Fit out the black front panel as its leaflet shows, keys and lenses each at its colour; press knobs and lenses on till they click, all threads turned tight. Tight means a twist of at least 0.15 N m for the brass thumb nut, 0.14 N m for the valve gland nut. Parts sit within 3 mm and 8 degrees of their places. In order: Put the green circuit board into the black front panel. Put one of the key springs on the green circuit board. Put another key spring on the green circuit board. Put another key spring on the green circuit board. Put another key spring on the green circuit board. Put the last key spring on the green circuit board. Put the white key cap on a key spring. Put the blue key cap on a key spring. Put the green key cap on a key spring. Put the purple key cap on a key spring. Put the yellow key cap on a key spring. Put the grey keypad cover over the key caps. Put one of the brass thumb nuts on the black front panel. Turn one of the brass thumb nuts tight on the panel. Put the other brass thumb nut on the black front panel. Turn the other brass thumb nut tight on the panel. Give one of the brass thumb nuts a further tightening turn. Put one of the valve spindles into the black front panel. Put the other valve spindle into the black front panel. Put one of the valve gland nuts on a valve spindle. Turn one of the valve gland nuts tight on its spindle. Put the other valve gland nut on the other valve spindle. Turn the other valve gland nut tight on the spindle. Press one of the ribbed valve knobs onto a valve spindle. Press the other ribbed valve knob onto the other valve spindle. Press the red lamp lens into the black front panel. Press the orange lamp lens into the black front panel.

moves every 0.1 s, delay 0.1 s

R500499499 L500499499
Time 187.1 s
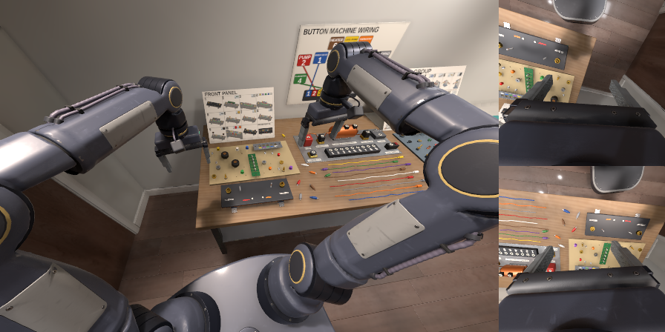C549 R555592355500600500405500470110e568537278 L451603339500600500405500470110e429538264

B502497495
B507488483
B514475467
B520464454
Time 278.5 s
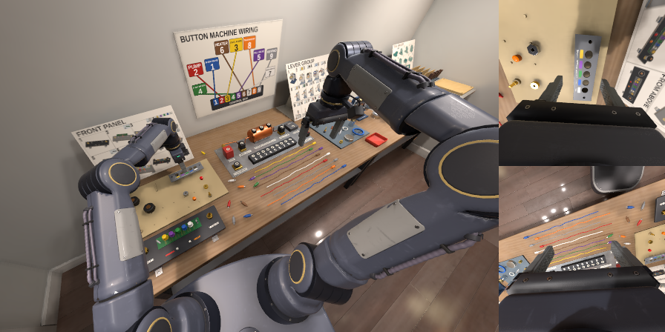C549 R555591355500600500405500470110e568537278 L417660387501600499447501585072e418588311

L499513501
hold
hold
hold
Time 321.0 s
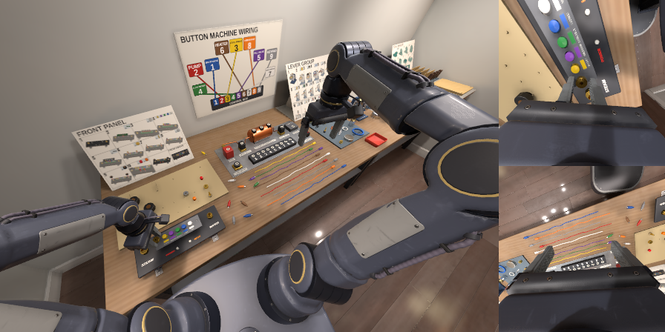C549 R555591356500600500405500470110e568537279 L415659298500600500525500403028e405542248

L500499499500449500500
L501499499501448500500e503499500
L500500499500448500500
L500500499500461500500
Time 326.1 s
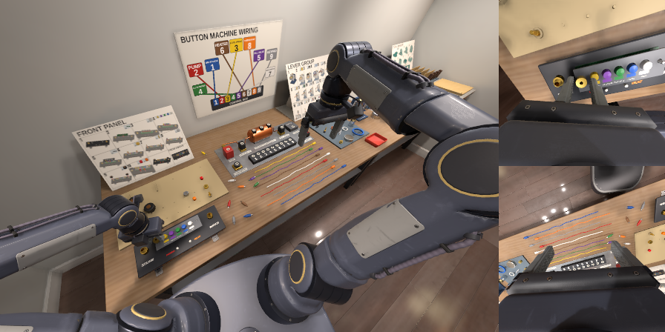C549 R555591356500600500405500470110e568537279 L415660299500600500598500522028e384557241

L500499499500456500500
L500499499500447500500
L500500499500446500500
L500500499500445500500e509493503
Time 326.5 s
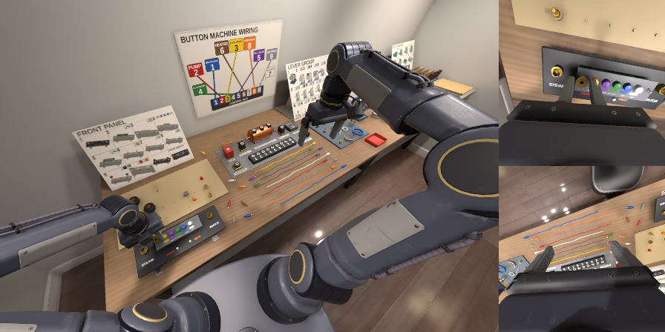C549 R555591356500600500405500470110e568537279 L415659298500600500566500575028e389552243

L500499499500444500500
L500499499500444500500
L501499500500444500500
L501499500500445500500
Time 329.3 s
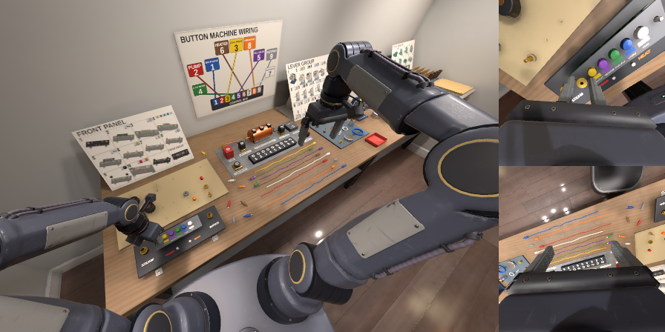C549 R555591356500600500405500470110e568537279 L415659299500600500596500473028e408541249

L500499499
hold
hold
hold
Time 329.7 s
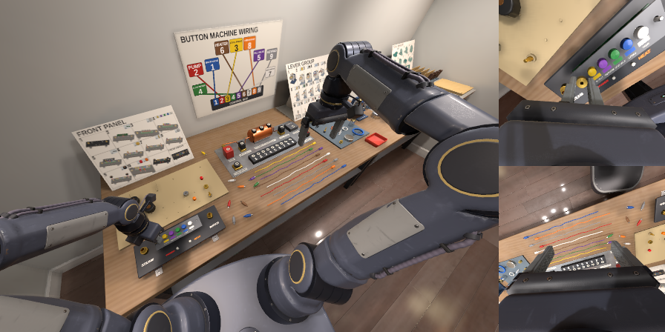C549 R555591356500600500405500470110e568537279 L415659299500600500596500473021e408541249

L501499499501504500500
L501499499501523500500
L500499499500544500500
L500499499500554500500
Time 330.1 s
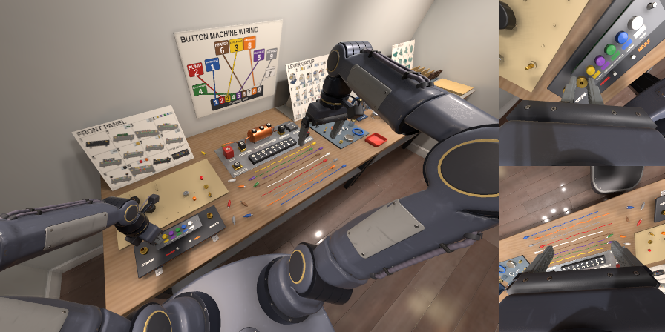C549 R555591356500600500405500470110e568537278 L415659299500600500583500444021e408541248

L500499499500556500500
L500499499500555500500
L500499499500556500500e492504497
L500499499500556500500
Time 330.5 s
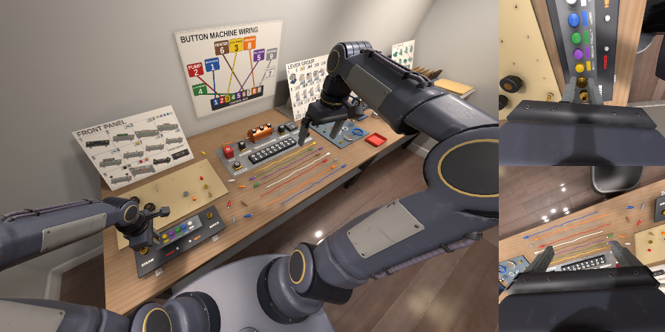C549 R555591356500600500405500470110e568537278 L415659298500600500514500401021e405542247

L500499499500556500500
L500499499500556500500
L500499499500555500500
L500499499500556500500
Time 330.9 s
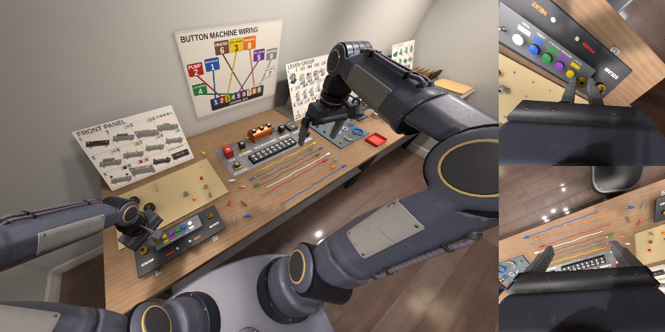C549 R555591356500600500405500470110e568537278 L415659298500600500436500423021e403543247

L500499499500555500500e491504497
L500499499500555500500
L501499499500555500500
L501499499500556500500
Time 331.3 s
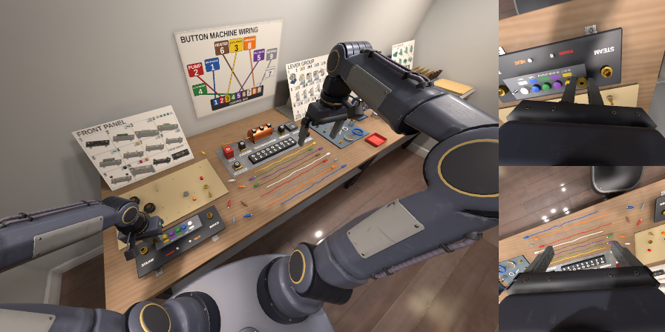C549 R555591356500600500405500470110e568537279 L415660298500600500400500494021e399545246

L501499499500556500500
L501499499500555500500
L501499499500556500500e490506497
L501499499500556500500
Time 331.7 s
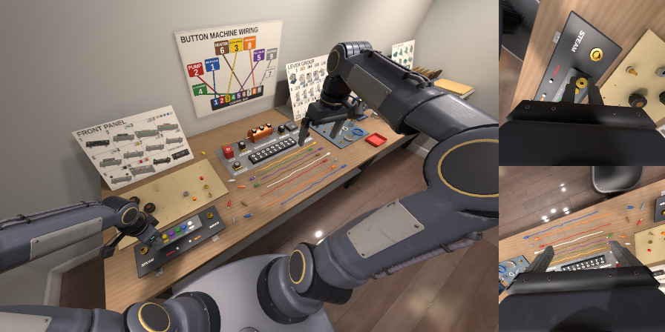C549 R555591356500600500405500470110e568537278 L415660298500600500429500570021e396547245

L501499499500555500500
L501499499500555500500
L501499499500554500500
L501499499500555500500e488509496
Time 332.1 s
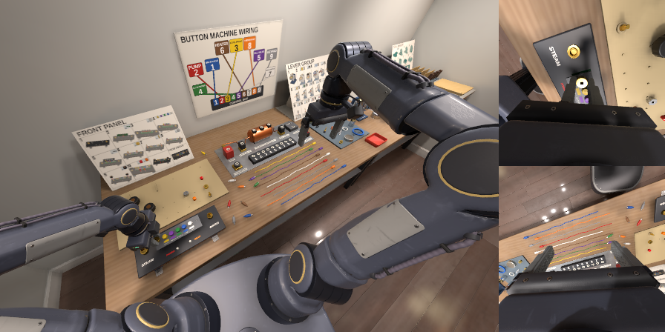C549 R555591356500600500405500470110e568537278 L415660298500600500503500600021e393550244

L501499499500555500500
L501499499500556500500
L501498499500556500500
L501498499500555500500e486512497
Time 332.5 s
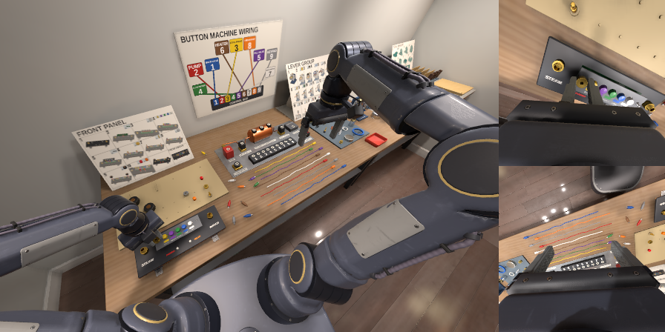C549 R555591356500600500405500470110e568537278 L415660298500600500576500565021e388553242

L501498499500551500500
L501498499500532500500
hold
hold
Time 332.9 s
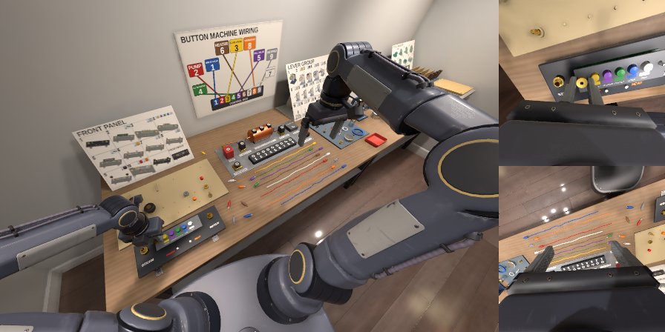C549 R555592356500600500405500470110e568537278 L415660299500600500598500521021e384557241

hold
L501498499500500500510
L501498499500500500507
hold
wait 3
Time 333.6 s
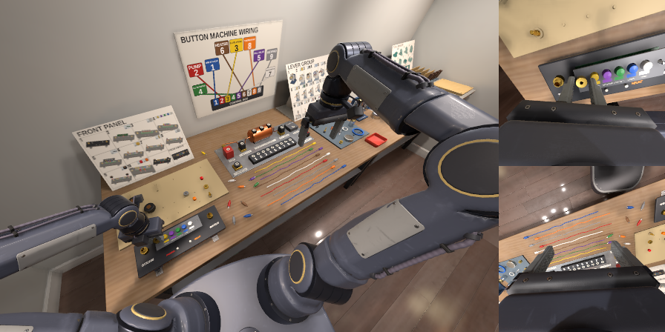C549 R555592356500600500405500470110e568537279 L415660299500600500598500521028e384557241

L500500499500488500500
L500500499500466500500
L500499499500450500500
L500499499500445500500
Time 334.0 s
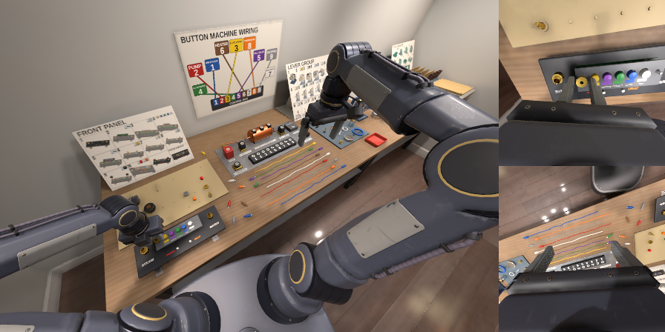C549 R555592356500600500405500470110e568537279 L415660298500600500586500552028e387554242

L500499499500444500500
L500500499500445500500e509493502
L500499500500445500500
L501499499500445500500
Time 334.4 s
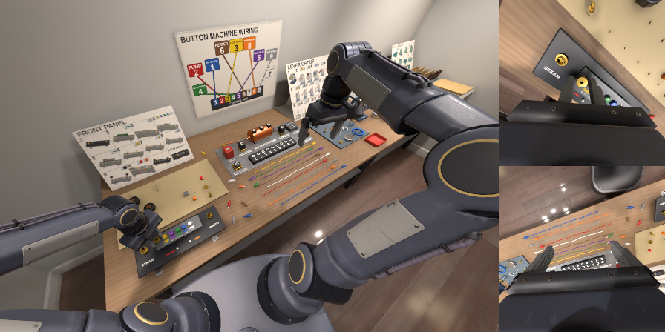C549 R555591356500600500405500470110e568537279 L415660298500600500519500598028e392550243

L500499499500445500500
L500500499500446500500
L500500499500444500500
L500499499500444500500e506496502
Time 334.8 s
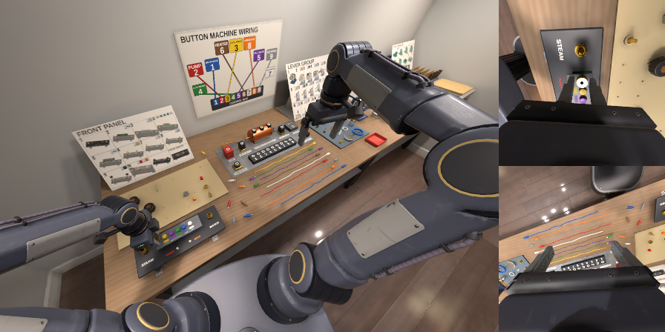C549 R555591356500600500405500470110e568537279 L415659298500600500442500581028e396547245

L501499499500444500500
L500500499500445500500
L500500499500445500500
L500499499500445500500
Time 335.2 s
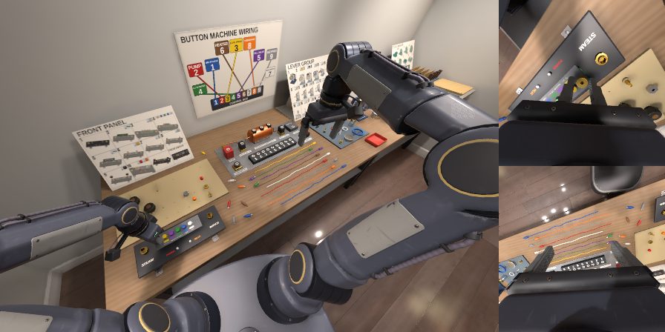C549 R555591356500600500405500470110e568537279 L415660298500600500401500511028e399545246

L500499500500445500500
L500499500500445500500
L500499499500444500500e504498501
L501499499500444500500
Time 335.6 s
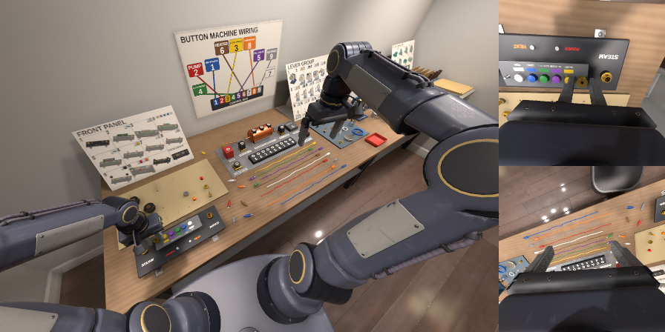C549 R555591356500600500405500470110e568537279 L415659299500600500424500434028e402543247

L500500498500445500500
L500500499500445500500
L501500499500446500500
L500499500500445501500
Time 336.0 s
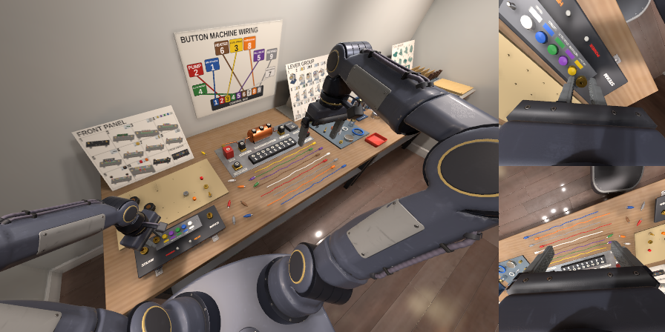C549 R555591356500600500405500470110e568537279 L415660298500600500497500400028e405542248

L500499499500445501500
L500499499501444500500
L500500499501445500500e503499500
L500500499500445500500
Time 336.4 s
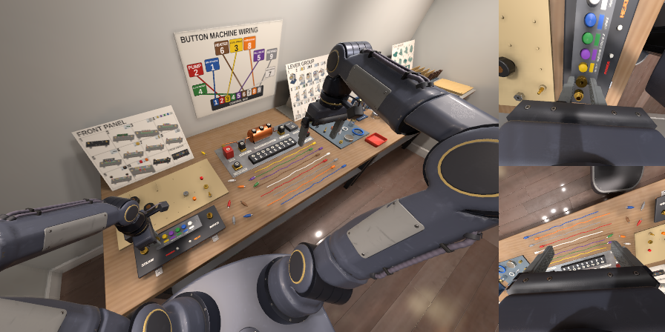C549 R555591356500600500405500470110e568537279 L415659298500600500572500430028e407541248

L500499499500457500500
L500499500500480500500
L500500499500495500500
hold
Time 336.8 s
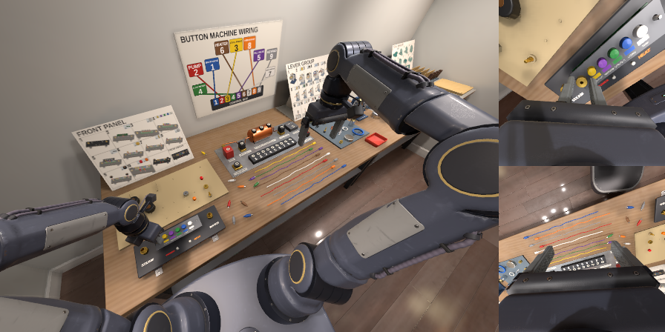C549 R555591356500600500405500470110e568537279 L415659299500600500596500473028e408541249

L501499499500500500472
hold
hold
hold
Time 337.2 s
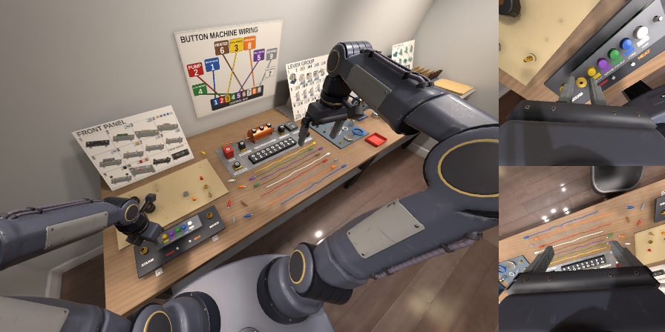C549 R555591356500600500405500470110e568537279 L415659299500600500596500474021e408541249

hold
hold
L501500499500513500500
L501500499500535500500
L501500499500551500500
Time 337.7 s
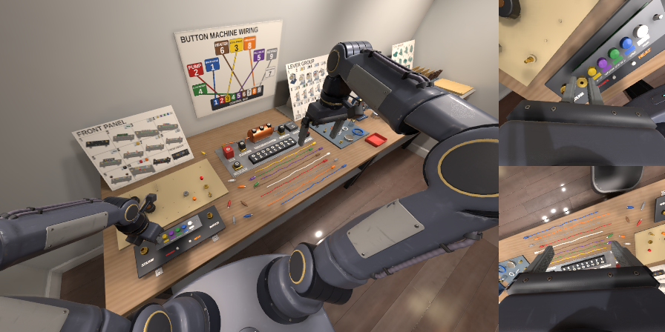C549 R555591356500600500405500470110e568537279 L415659299500600500592500460021e408541249

L500500499500555500500
L500500499500555499500
L500500499500556499500
L500500499500555500500e491504498
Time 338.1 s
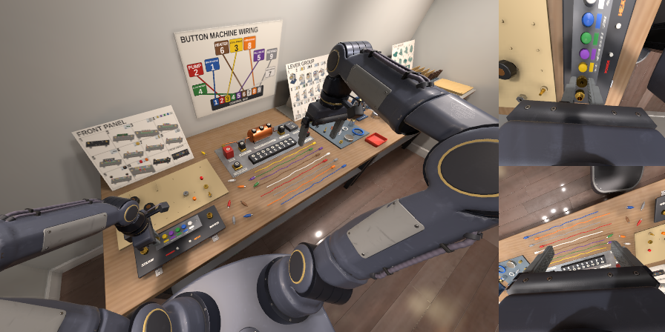C549 R555591356500600500405500470110e568537279 L415659299500600500534500406021e406542248

L501500499500556500500
L501500499500556500500
L501500499500556500500
L501499499500555500500
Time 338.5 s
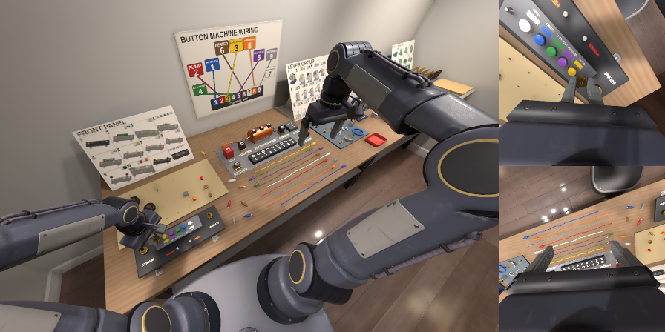C549 R555591356500600500405500470110e568537279 L415659299500600500454500411021e403543247

L501499499500555500500
L501499499500555500500
L501499499500555500500e491505498
L501499499500556500500
